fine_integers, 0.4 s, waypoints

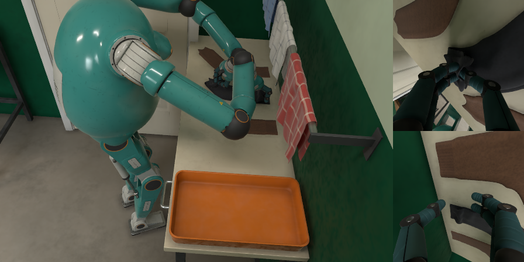R 500 -201 863, 42 -3 -91, -83 40 -39, 49, tips 0 -34 145, 12 32 147, -12 32 147. L 438 27 817, -4 51 -86, 9 -85 -52, 0, tips 0 9 146, 12 -7 146, -12 -5 147. Base. Camera -163 -1037 1760, 30 62 -72, 92 -39 4
49967,-20055,86314,-15151,23257,-3628,4851,0,-3361,14542,1152,3215,14670,-1151,3185,14672,43790,2704,81660,-25959,-1338,212,0,0,897,14553,1152,-668,14648,-1151,-537,14716,0,0,0

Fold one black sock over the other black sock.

49962,-20059,86306,-15150,23256,-3623,4850,0,-3375,14534,1152,3171,14651,-1151,3196,14665,43763,2591,81473,-25897,-1332,180,0,0,-1356,13309,1152,1030,13785,-1152,1327,13754,-11,-23,-1
